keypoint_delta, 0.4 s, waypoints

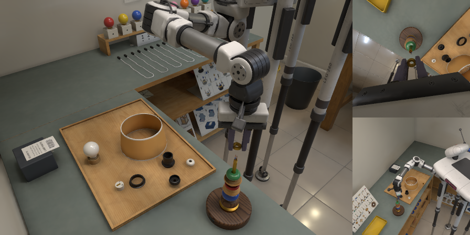R 146 497 517, 0 100 -1, -100 0 9, 23. Base. Camera 762, -2 61 79, 100 3 0

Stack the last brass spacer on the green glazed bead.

R497507484495500500505500500 B500500500
